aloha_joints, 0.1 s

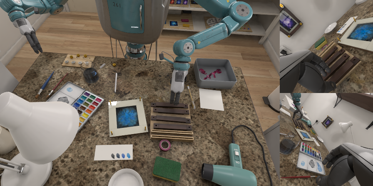R joints 15 48 13 111 88 -73 -37, 477 -319 173, 23 26 -94, 61 72 34, 34, tips 15 23 124, 21 71 126, 5 71 125. L joints 44 70 -57 120 28 -64 70, 486 339 59, 5 1 -100, -98 -19 -5, 26, tips 15 -26 125, 21 -67 125, 4 -67 125. Torso joints 257. Base. Camera 946 327 672, -58 -18 -80, -30 95 0
[0.772, 1.215, -0.988, 2.103, 0.481, -1.113, 1.219, 0.27, 0.015, -0.026, 0.125, 0.021, -0.067, 0.125, 0.004, -0.067, 0.125, 0.270, 0.837, 0.220, 1.936, 1.538, -1.273, -0.653, 0.35, 0.015, 0.023, 0.124, 0.021, 0.071, 0.126, 0.005, 0.071, 0.125, 0.257, 0.000, 0.000, 0.000]

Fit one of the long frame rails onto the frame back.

[0.760, 1.162, -0.995, 2.060, 0.444, -1.132, 1.249, 0.27, 0.015, -0.026, 0.125, 0.021, -0.067, 0.126, 0.004, -0.068, 0.125, 0.270, 0.837, 0.221, 1.937, 1.538, -1.273, -0.653, 0.36, 0.015, 0.022, 0.125, 0.021, 0.071, 0.126, 0.005, 0.071, 0.125, 0.257, 0.000, 0.000, 0.000]
